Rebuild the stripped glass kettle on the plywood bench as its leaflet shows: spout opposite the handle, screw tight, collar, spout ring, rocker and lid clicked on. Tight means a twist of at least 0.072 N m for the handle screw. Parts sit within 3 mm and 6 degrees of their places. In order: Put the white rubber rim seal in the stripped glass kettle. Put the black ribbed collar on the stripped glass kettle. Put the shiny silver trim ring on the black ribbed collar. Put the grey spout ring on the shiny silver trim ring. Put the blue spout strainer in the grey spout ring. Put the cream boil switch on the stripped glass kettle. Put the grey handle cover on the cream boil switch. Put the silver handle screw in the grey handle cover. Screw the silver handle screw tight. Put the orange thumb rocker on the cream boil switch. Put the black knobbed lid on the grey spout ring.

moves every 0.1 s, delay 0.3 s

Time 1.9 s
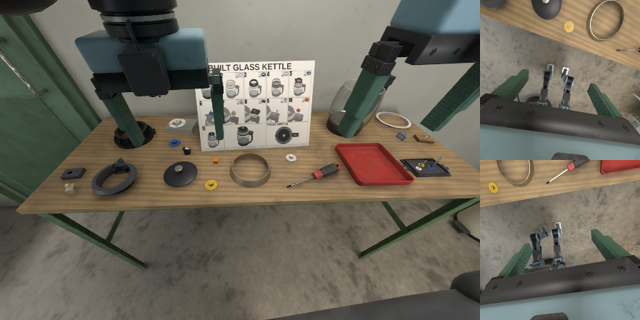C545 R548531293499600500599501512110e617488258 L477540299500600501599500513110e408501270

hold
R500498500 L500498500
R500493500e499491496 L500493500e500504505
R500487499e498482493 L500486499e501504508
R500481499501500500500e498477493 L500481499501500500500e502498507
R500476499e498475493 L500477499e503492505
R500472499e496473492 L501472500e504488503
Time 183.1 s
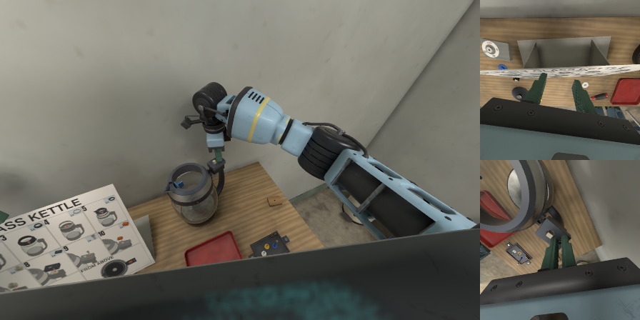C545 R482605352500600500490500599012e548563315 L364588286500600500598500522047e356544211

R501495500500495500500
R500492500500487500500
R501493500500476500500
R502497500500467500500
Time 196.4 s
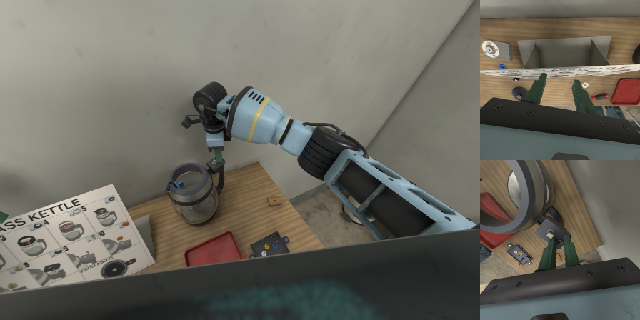C545 R482605352500600499489501599015e548563315 L364588286500600500598500522047e356544210

R500499500500456500500e501498501
R500500500500448500500
R500500500499444500500
R500500500499443500500
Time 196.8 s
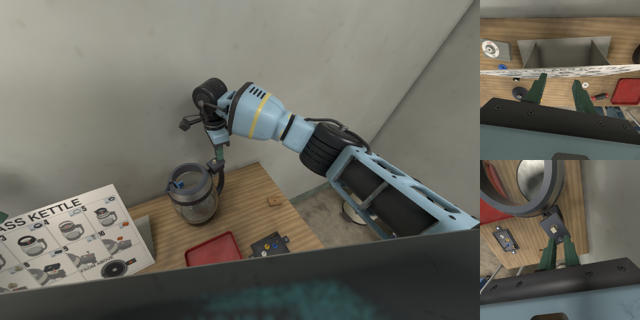C545 R483602352500600500452500587015e549560315 L364588286500600500598500522047e356544211

R500500500500443500500
R500500500500444500500
R500500500500444500500
R500500500500443500500
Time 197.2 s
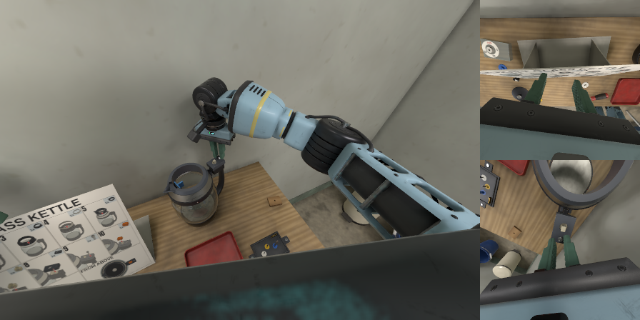C545 R483602352500600499403500524015e549559316 L364587286500600500598500522047e356544211

R500500500500443499500
R500500500500443500500
R500500500499443500500
R500500500499444500500e500499500
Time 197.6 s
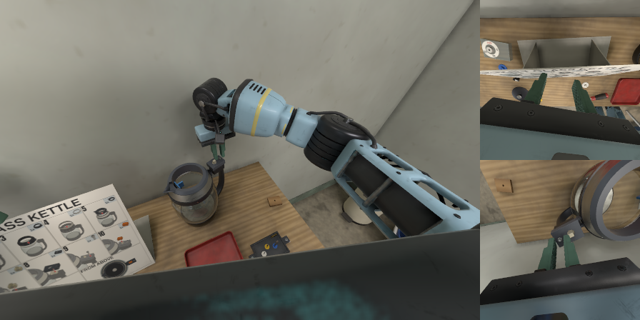C545 R483602352500600500424500435015e550556316 L364587286500600500598500522047e356544210

R500500500500444500500
R500500500500443500500
R500499500500443499500
R500500500499443499500
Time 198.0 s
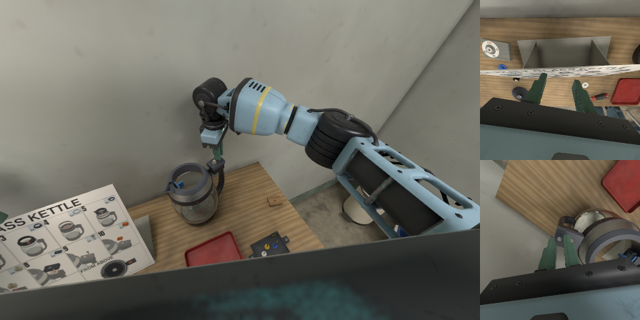C545 R483602352500600500497500400015e550555316 L364587286500600500598500522047e356544210

R500501500499443500500
R500500500499445500500
R500500500500452500500
R500500500500461500500
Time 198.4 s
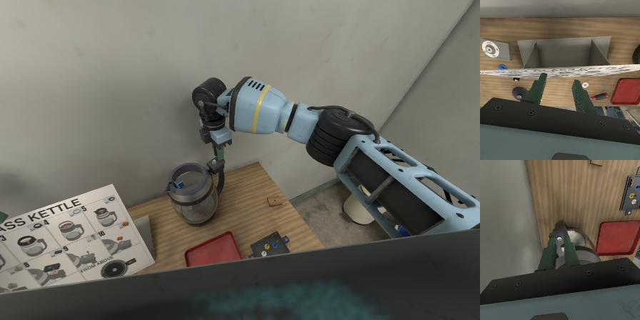C545 R483602352500600499573500431015e550553316 L364587286500600500598500522047e356544211

R500500500500477500500
hold
R500500500
hold
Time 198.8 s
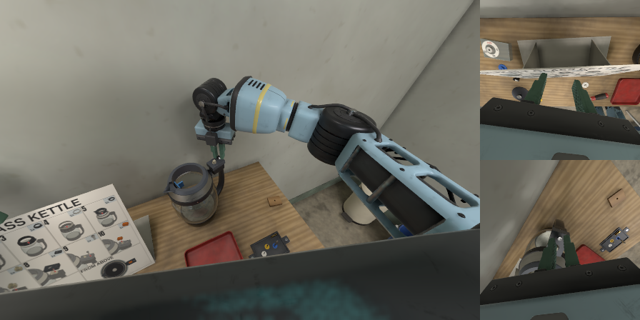C545 R483602352500600500598500479015e551552317 L364587286500600500598500522047e356544211

R500501500
R500504500
R499507501
R499507501
R500505500500500500485
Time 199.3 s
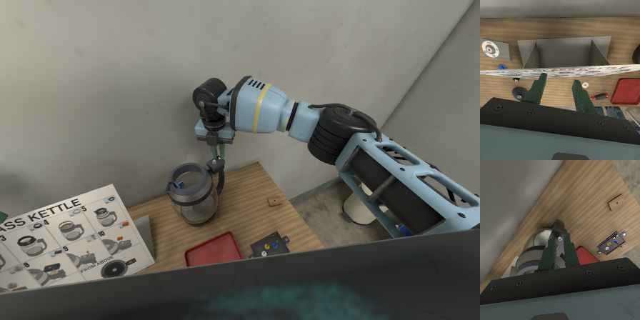C545 R483602352500600500598500481015e551552317 L364587286500600500598500522047e356544211

hold
hold
R500501500
R500501500500502500500
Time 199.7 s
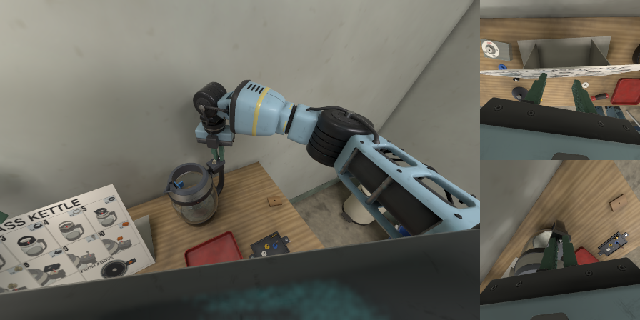C545 R483605353500600500598500481009e550553316 L364587286500600500598500522047e356544211

R500501500500515500500
R500501500500531500500
R500501500500545500500e499506500
R500501500500553500500
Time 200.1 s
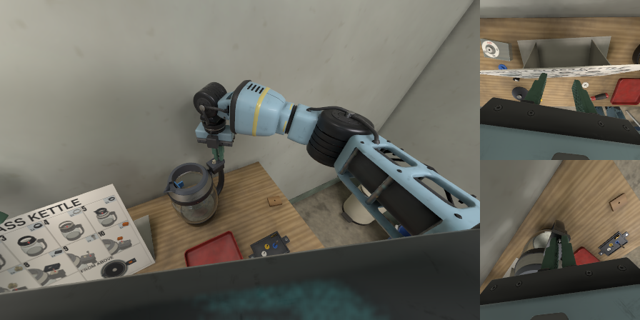C545 R482605353500600500597500478008e550553316 L364587286500600500598500522047e356544211

R500501500501556500500
R500501500501557500500
R500501499501558500500
R500500499500558501500
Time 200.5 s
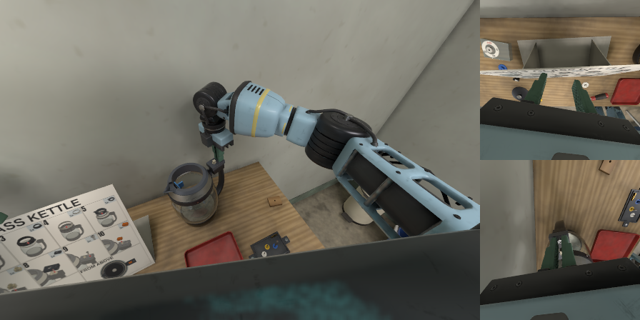C545 R482605352500600499562500422008e550555316 L364587286500600500598500522047e356544210

R500500499500558501500
R500500499500558500500
R500500499501557500500
R499500499501557500500
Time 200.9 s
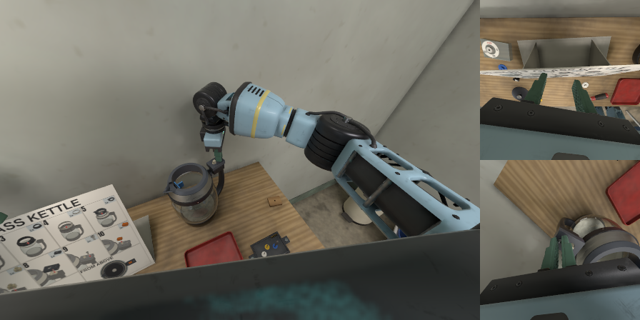C545 R482605352500600500482500402008e550556316 L364587286500600500598500522047e356544210

R499500499500557501500
R499500499500557501500e498508498
R499500499500557501500
R498500499500557500500
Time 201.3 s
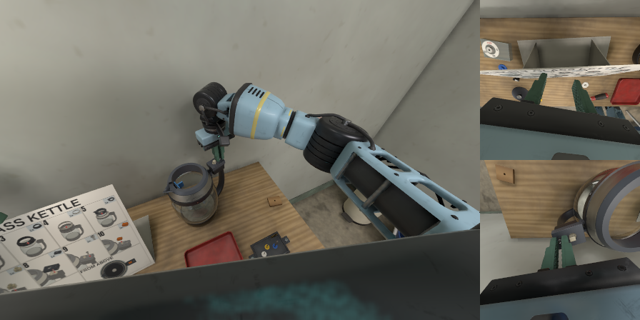C545 R483605352500600500409500458008e550558316 L364587286500600500598500522047e356544210

R498500499500557500500
R498500499501558501500
R498500499501558501500
R499500499500556501500
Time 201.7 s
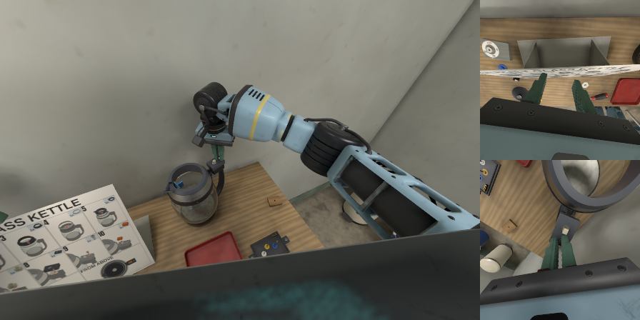C545 R483605353500600500405501530008e549560315 L364587286500600500598500522047e356544210

R498499499500548501500
R498499499500539501500
R499499499500525501500
R499500499500512500510
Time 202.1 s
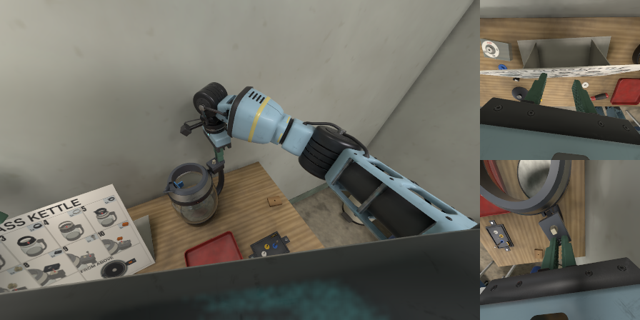C545 R483605353500600500458500591008e548562315 L364587286500600500598500522047e356544210

R499500500500504500507
hold
hold
hold
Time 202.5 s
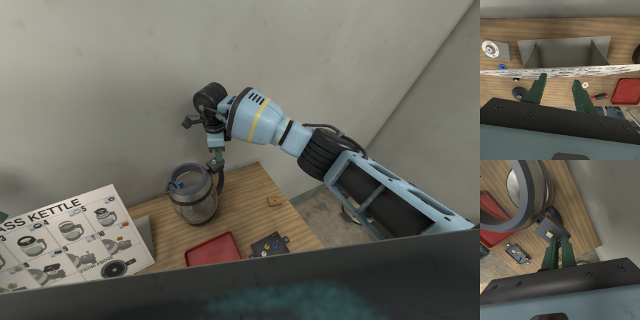C545 R483605353500600500489500599008e548563314 L364587286500600500598500522047e356544210

hold
hold
hold
R500499500500499500500
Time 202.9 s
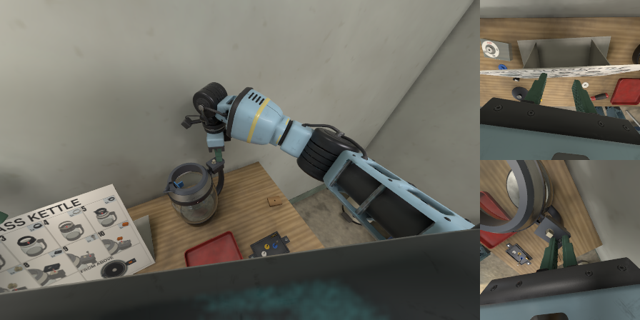C545 R482605353500600500489500599015e548563314 L364587286500600500598500522047e356544210

R500495500500494500500
R500491500500487500500
R501492500500477500500
R501497500499467500500
R500500500499456500500
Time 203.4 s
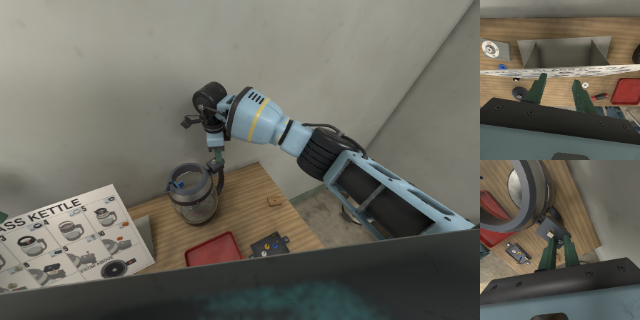C545 R482604352500600500486500599015e548563314 L364587286500600500598500522047e356544210

R500500500500448500500
R500500500500444499500
R500500500500443499500e500497501
R499500500500443500500
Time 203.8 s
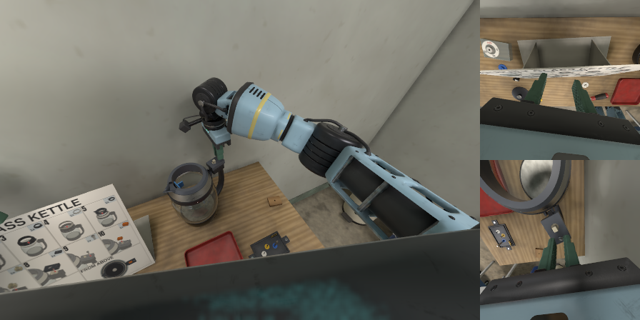C545 R482602352500600499442500582015e548560315 L364587286500600500598500522047e356544211

R500500500499444500500
R500499500499444500500
R500500500499443500500
R500500500500443500500
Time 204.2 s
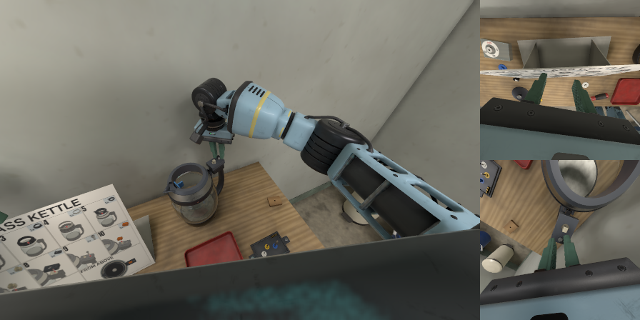C545 R482602352500600500401500512015e549559315 L364588286500600500598500522047e356544210

R500500500500443500500
R500500500500443500500
R500500500499443500500
R500500500499444499500
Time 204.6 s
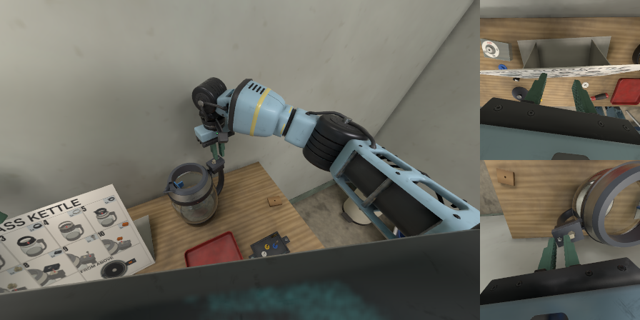C545 R482602352500600500425500434015e549556316 L364587286500600500598500522047e356544210

R500500500500444500500
R500500500500443500500
R501500500499443500500e500501500
R500500500499443500500
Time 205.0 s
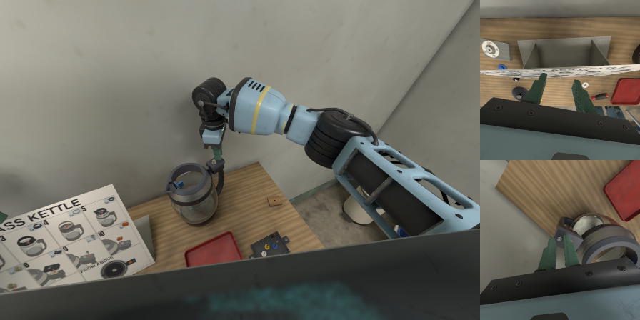C545 R482602352500600500509500400015e550554316 L364587286500600500598500522047e356544210

R500501500500445500500
R500500500500452500500
R500500500500461499500
R500500500500477499500
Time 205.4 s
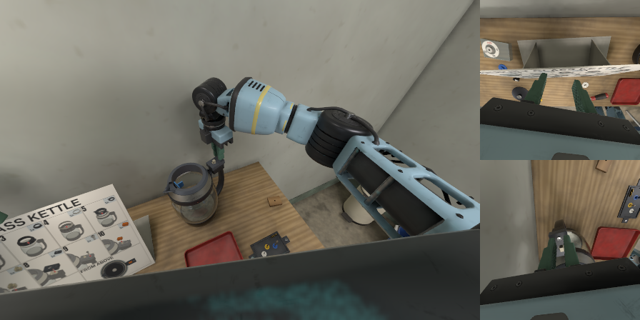C545 R482602352500600499574500433015e550554316 L364587286500600500598500522047e356544210

hold
hold
hold
R499503501500500501500
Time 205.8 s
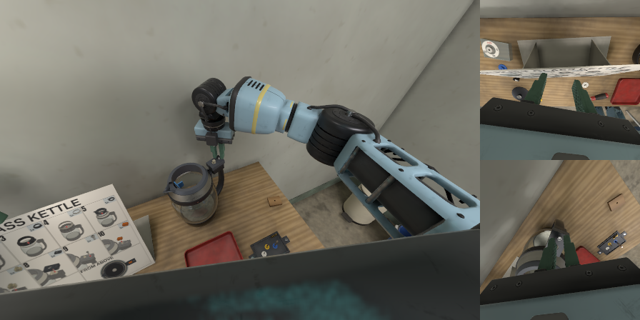C545 R482602352500600500599500483015e550552316 L364587286500600500598500522047e356544210

R499506501
R499507501
R500505500500500500485
R500503500
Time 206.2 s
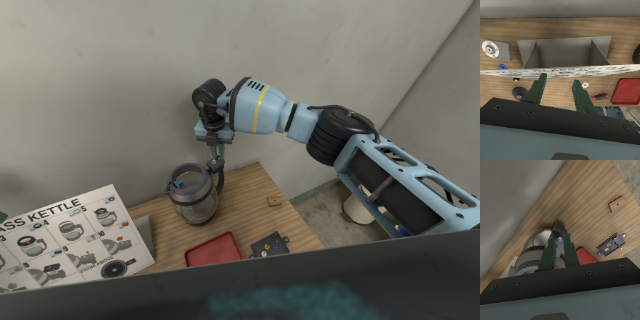C545 R482603353500600500599500483015e550553316 L364587286500600500598500522047e356544210

hold
hold
R499501500500503500500
R499501500500516500500
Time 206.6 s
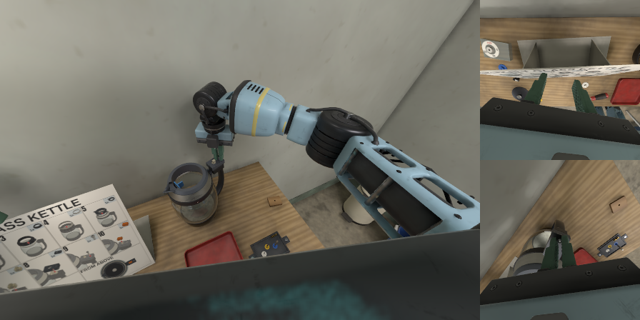C545 R482605353500600500599500483008e550554316 L364587286500600500598500522047e356544210

R499501500500530500500
R500501500500544501500
R500501500500553501500
R500501500500557501500
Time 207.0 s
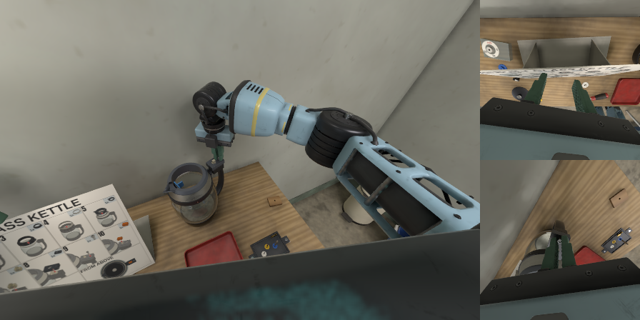C545 R482605353500600500595500468008e550554316 L364587286500600500598500522047e356544210

R500501500500558500500
R500501500500558500500
R500501499500558500500
R500500499500558500500
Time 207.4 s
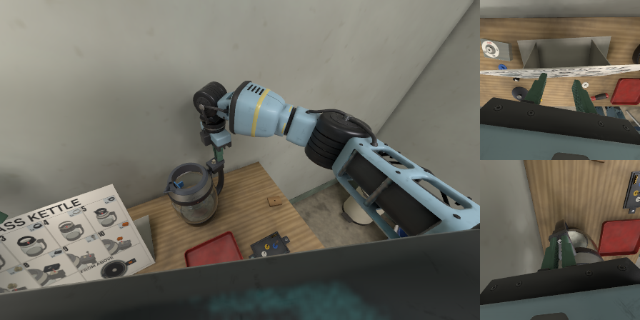C545 R482605353499600500546500411008e550555316 L364587286500600500598500522047e356544210

R500500499500557500500e499508499
R499500499500557500500
R499500499501557500500
R499500499501558501500
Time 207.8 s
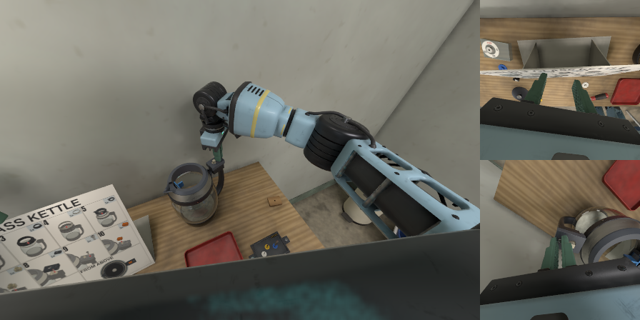C545 R482605353500600499463499407008e549556316 L364587286500600500598500522047e356544210

R499500499500558501500
R499500499500557501500
R499500499500557501500
R498500499500557501500
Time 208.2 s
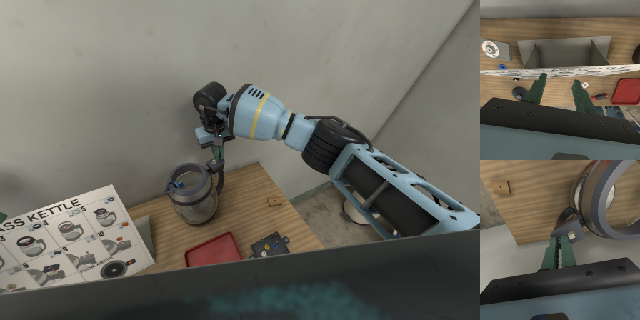C545 R482605353500600500403500477008e549559315 L364587286500600500598500522047e356544210

R498500499500557501500
R498500499500557501500
R499500499500556501500
R499500499500549501500
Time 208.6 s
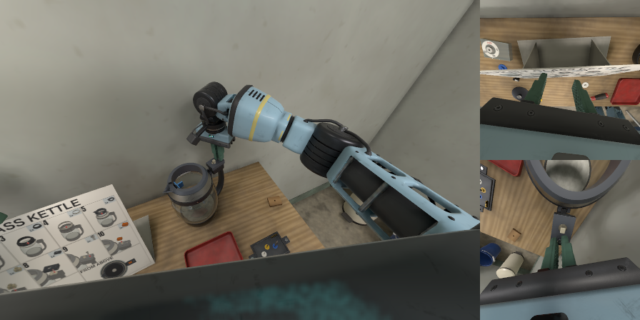C545 R482605353500600500413500549008e549561315 L364587286500600500598500522047e356544210

R498499499500539501500
R498499499500525501500
R499500499499512500510
R499500499499504500507
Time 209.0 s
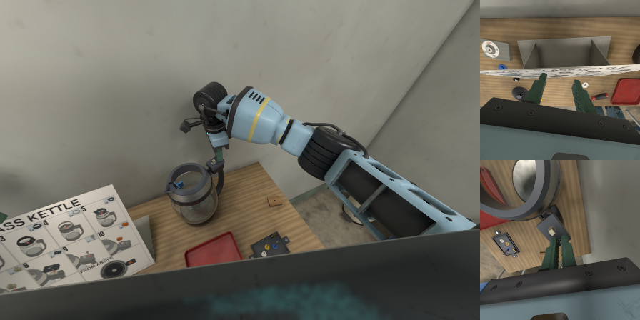C545 R482605353500600500476500597008e548563314 L364587286500600500598500522047e356544210

hold
hold
R501499501500499500500
R501495501500494500500
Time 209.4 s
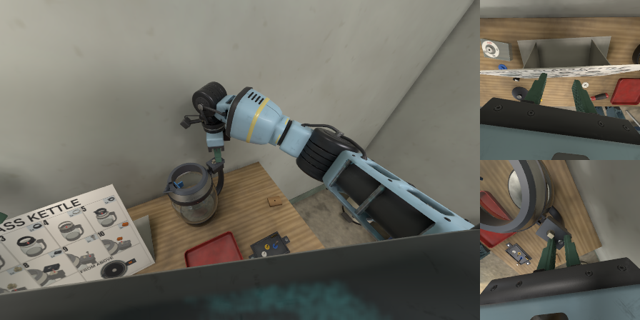C545 R482605352500600499488501599015e547563314 L364587286500600500598500522047e356544210

R500491500500487500500
R500493500500477500500
R500497500500467500500
R500499500500456500500
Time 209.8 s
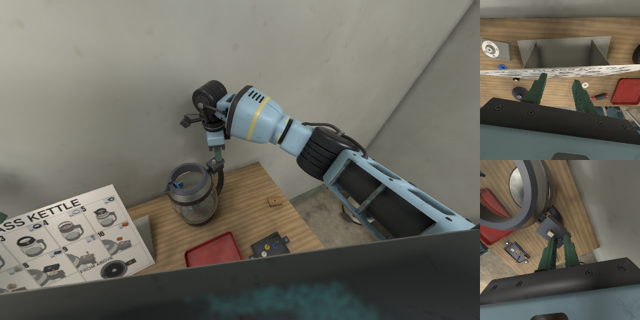C545 R482603353500600499478500598015e547562314 L364587286500600500598500522047e356544210

R500500500500448500500e501497500
R500501500500444500500
R500500500500443500500
R501500500500443499500
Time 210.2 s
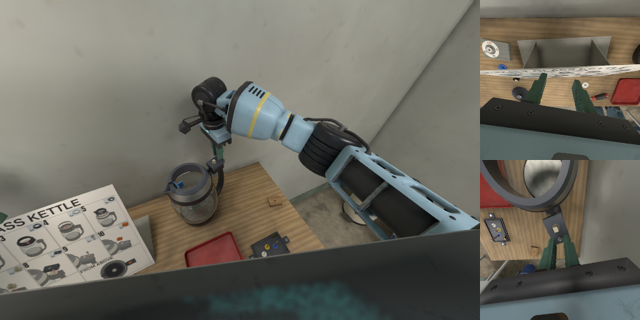C545 R482602352500600500433500574015e548560315 L364587286500600500598500522047e356544210

R500500500500443499500
R500500500500444500500
R500500500500444500500
R500500500500443500500
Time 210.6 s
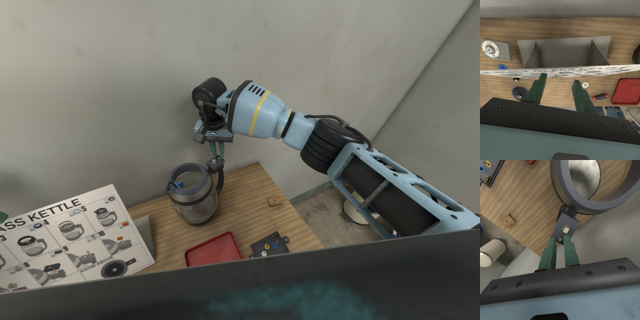C545 R482602353500600500401500489015e549558316 L364588286500600500598500522047e356544211

R500500500499443500500
R500500500499443500500
R500500500500443500500e500500500
R500500500500443500500
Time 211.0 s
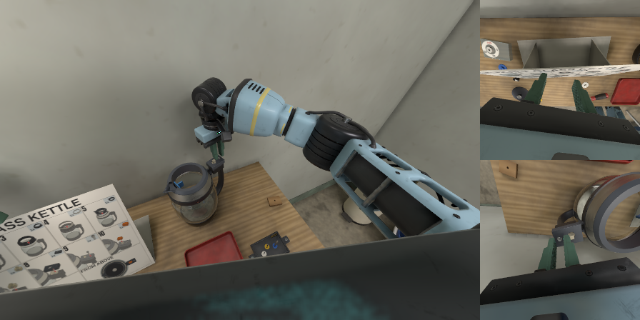C545 R482602353500600500433500425015e549556316 L364587286500600500598500522047e356544211

R500500500500444500500
R500500500500444500500
R500500500500443500500
R500500500500443499500
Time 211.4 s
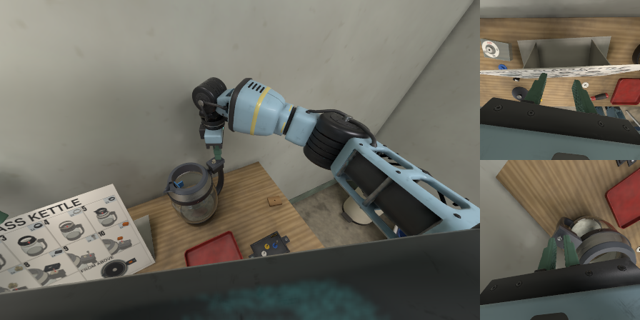C545 R482602353499600500511500401015e549555316 L364588286500600500598500522047e356544211

R500500500500445499500
R500500500500451500500
R500500500499461500500
R500500500500478500500
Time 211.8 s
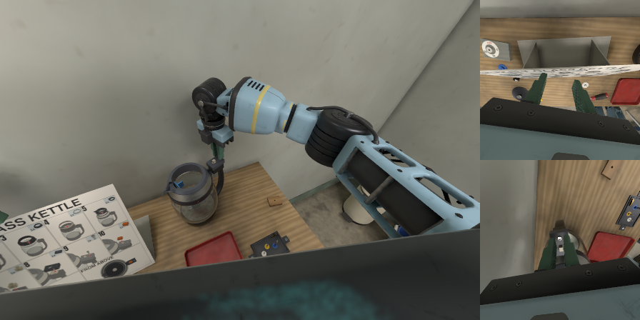C545 R482602353500600500587500450015e550553316 L364588286500600500598500522047e356544211

R500500500500492500500
hold
hold
R500503501
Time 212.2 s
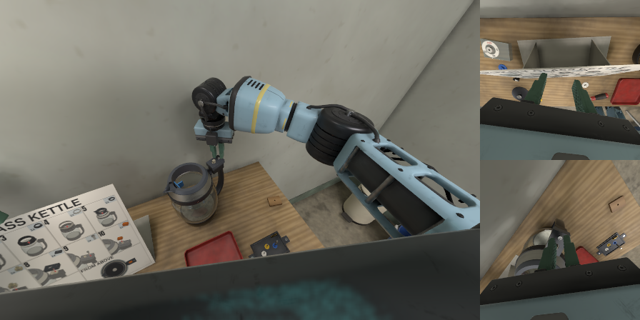C545 R482602353499600500599501485015e550552316 L364588286500600500598500522047e356544211

R500507501
R500507501
R499505500501500499485
R500503500
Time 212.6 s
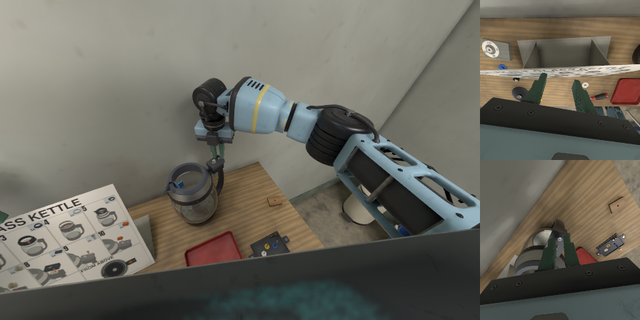C545 R482603353499600500599501485015e550553316 L364588286500600500598500522047e356544211

R500502499500500500500
hold
R499502499499503500500
R499502499500516500500
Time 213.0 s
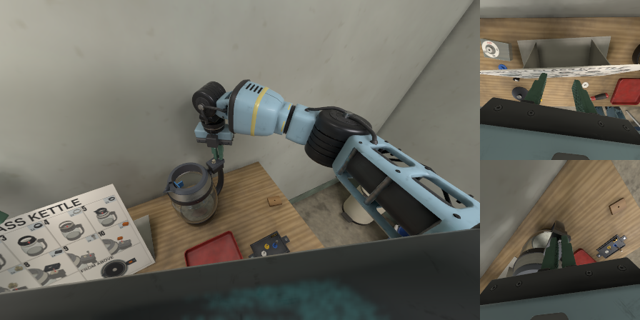C545 R482605353500600501599500485008e549553316 L364588286500600500598500522047e356544211

R499502500500531500500
R499501500500544501500
R499501500500551501500
R499501500501542501500
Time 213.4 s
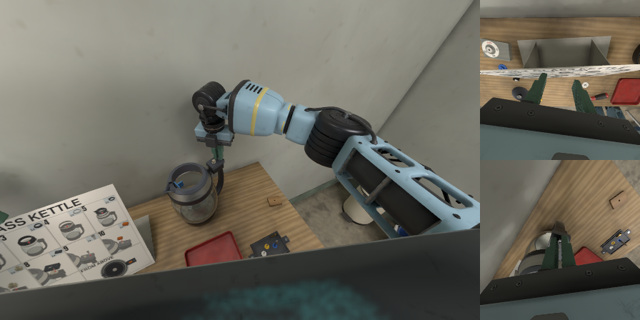C545 R482605353500600501595500470007e549553316 L364588286500600500598500522047e356544211

R499501500501528501500e501506500
R499501500500521501500
R499501500500520500500
R499501500500519500500
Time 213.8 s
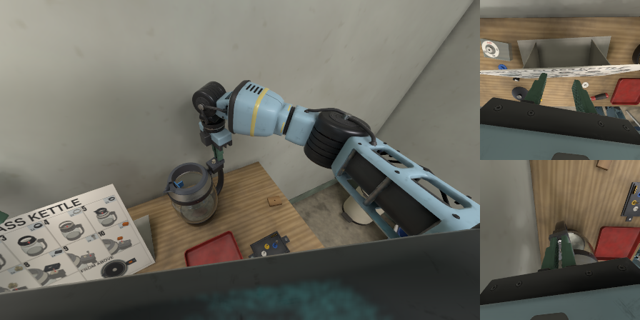C545 R482605353500600500560500420007e549554316 L364588286500600500598500522047e356544211

R499501500500522501500
R499501500500535501500
R499501500501550501500
R499501500501557500500
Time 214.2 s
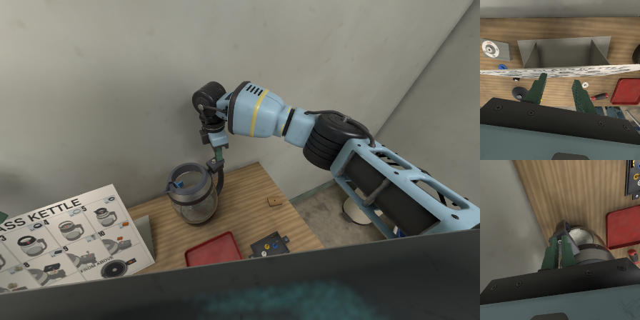C545 R482605353500600500534500406007e549555316 L364587286500600500598500522047e356544211

R499501500500558501500
R499501500500558501500
R499501500501558501500
R499501500501558500500
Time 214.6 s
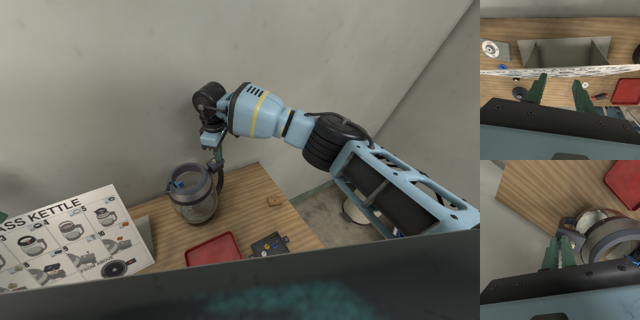C545 R482605353500600500463500407007e549557316 L364587286500600500598500522047e356544211

R500500500499480500500
hold
hold
R500500500500492500500
